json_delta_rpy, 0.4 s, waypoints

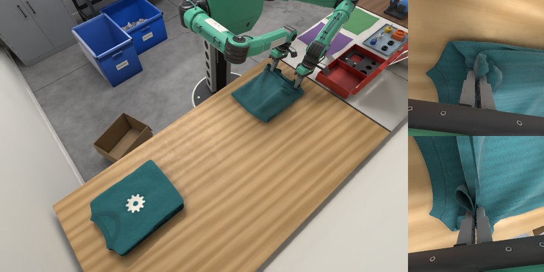R 402 104 872, 8 -28 -96, 25 -92 30, 4. L 571 147 875, 8 -29 -96, 24 -93 30, 4. Base. Camera 1222 -630 1900, -49 16 -86, 41 91 -7

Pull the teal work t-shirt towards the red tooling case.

{"right": {"position": {"x": -2.4, "y": 10.7, "z": -7.9}, "rotation": {"roll": 2.1, "pitch": 0.9, "yaw": 0.0}, "grip": 0.00}, "left": {"position": {"x": -1.8, "y": 10.4, "z": -7.5}, "rotation": {"roll": 2.0, "pitch": 0.5, "yaw": 0.0}, "grip": 0.00}, "base": {"forward": 0.0, "left": -0.1, "turn_left": 0.0}}
